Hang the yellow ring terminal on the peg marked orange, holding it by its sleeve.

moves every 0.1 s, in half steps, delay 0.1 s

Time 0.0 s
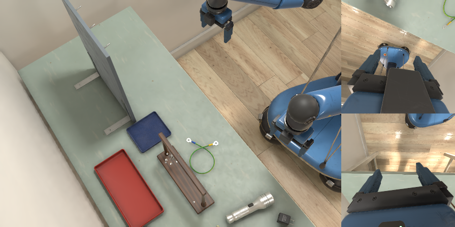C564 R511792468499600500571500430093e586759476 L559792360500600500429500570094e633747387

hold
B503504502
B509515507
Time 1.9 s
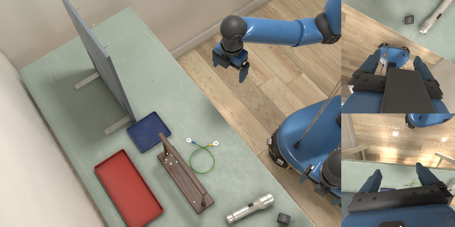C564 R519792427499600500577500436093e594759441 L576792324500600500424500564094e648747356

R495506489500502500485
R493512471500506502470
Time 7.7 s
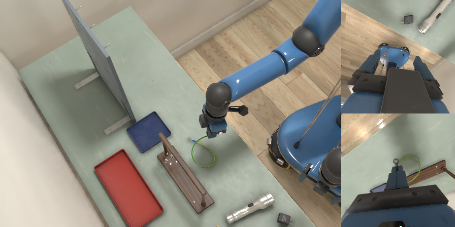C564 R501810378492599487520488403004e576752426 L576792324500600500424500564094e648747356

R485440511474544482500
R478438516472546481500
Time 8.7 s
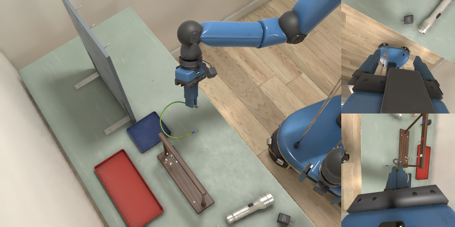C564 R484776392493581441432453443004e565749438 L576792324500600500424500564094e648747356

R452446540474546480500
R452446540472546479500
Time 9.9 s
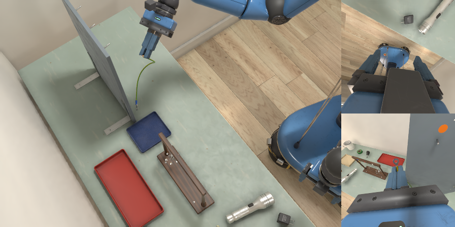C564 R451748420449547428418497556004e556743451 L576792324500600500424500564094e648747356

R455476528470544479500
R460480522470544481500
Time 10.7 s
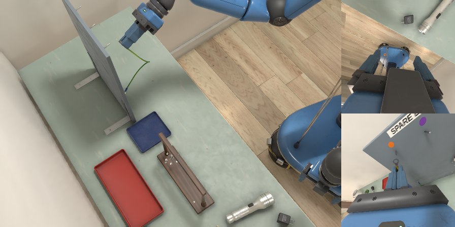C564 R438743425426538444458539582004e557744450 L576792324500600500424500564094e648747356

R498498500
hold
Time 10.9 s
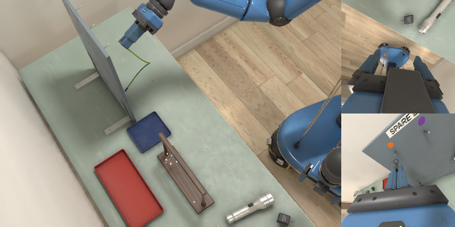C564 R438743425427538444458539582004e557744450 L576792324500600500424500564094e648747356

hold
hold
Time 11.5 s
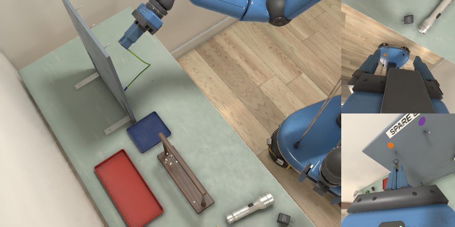C564 R438743425427538444458539582004e557744450 L576792324500600500424500564094e648747356

hold
hold
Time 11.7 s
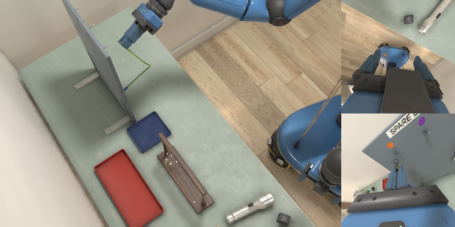C564 R438743425427538444458539582004e557744450 L576792324500600500424500564094e648747356

hold
hold
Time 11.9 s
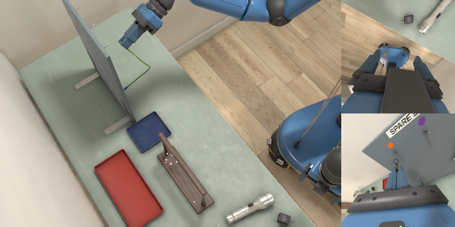C564 R438743425427538444458539582004e557744450 L576792324500600500424500564094e648747356

hold
hold
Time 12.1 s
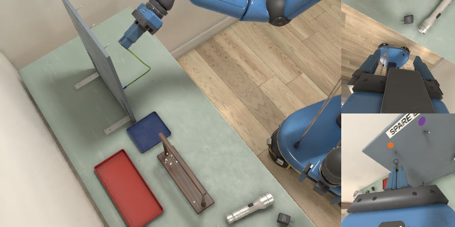C564 R438743425427538444458539582004e557744450 L576792324500600500424500564094e648747356

hold
hold
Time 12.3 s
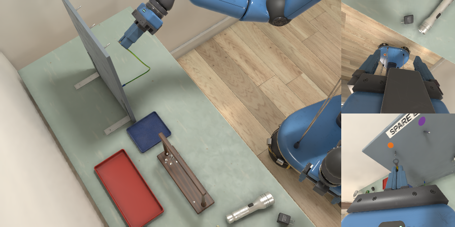C564 R438743425427538444458539582004e557744450 L576792324500600500424500564094e648747356

hold
hold
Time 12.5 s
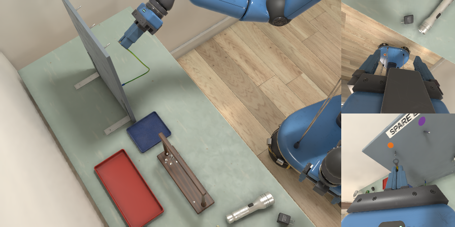C564 R438743425427538444458539582004e557744450 L576792324500600500424500564094e648747356

hold
hold
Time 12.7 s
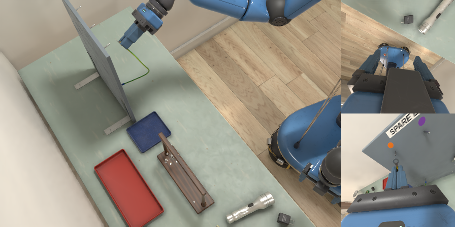C564 R438743425427538444458539582004e557744450 L576792324500600500424500564094e648747356

hold
hold
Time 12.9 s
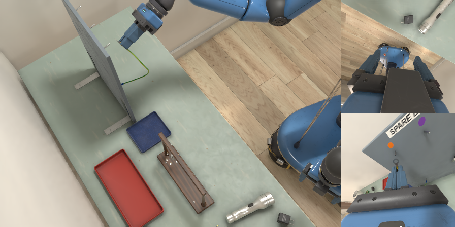C564 R438743425427538444458539582004e557744450 L576792324500600500424500564094e648747356

hold
hold
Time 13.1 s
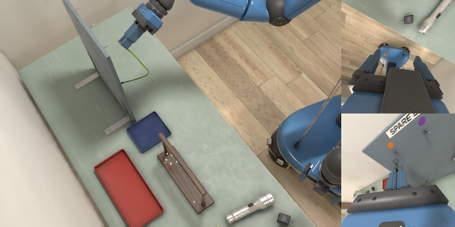C564 R438743425427538444458539582004e557744450 L576792324500600500424500564094e648747356

hold
hold
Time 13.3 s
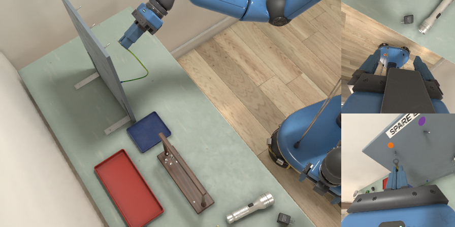C564 R438743425427538444458539582004e557744450 L576792324500600500424500564094e648747356

hold
hold
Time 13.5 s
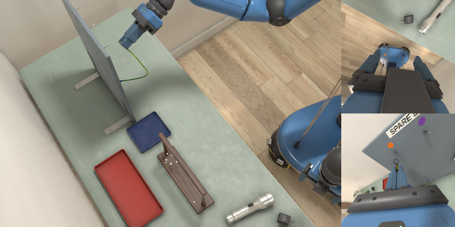C564 R438743425427538444458539582004e557744450 L576792324500600500424500564094e648747356

hold
hold
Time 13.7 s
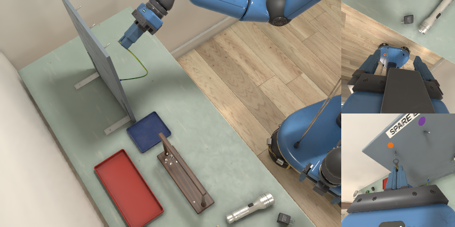C564 R438743425427538444458539582004e557744450 L576792324500600500424500564094e648747356

hold
hold
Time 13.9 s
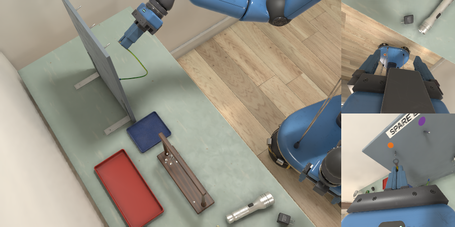C564 R438743425427538444458539582004e557744450 L576792324500600500424500564094e648747356

hold
hold
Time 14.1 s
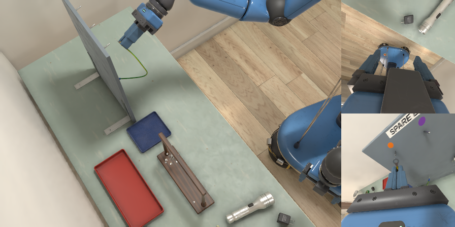C564 R438743425427538444458539582004e557744450 L576792324500600500424500564094e648747356

hold
hold
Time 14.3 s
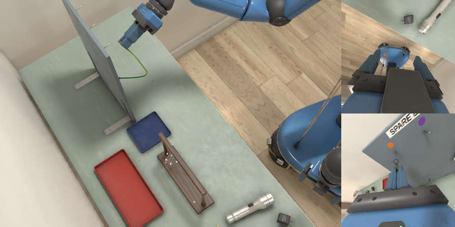C564 R438743425427538444458539582004e557744450 L576792324500600500424500564094e648747356

hold
hold
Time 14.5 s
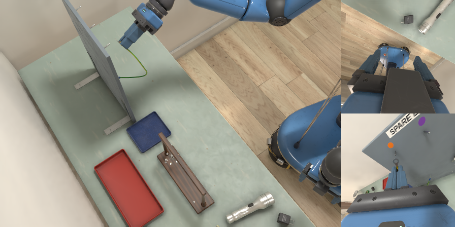C564 R438743425427538444458539582004e557744450 L576792324500600500424500564094e648747356

hold
hold
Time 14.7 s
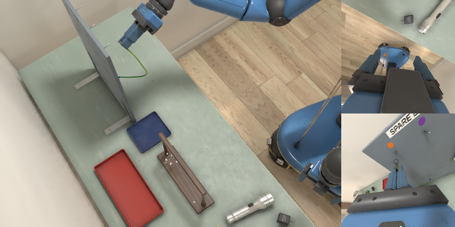C564 R438743425427538444458539582004e557744450 L576792324500600500424500564094e648747356

hold
hold
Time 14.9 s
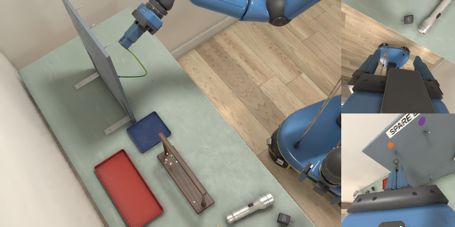C564 R438743425427538444458539582004e557744450 L576792324500600500424500564094e648747356

hold
hold
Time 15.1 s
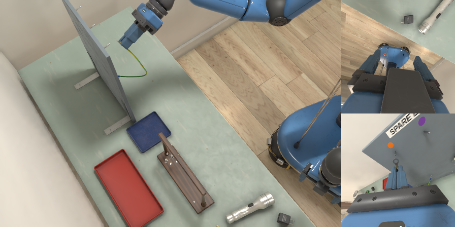C564 R438743425427538444458539582004e557744450 L576792324500600500424500564094e648747356

hold
hold
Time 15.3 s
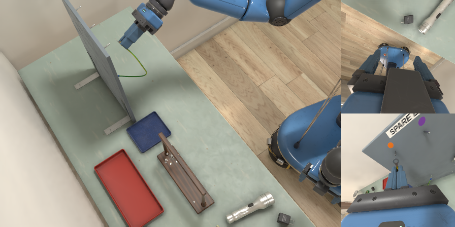C564 R438743425427538444458539582004e557744450 L576792324500600500424500564094e648747356

hold
hold
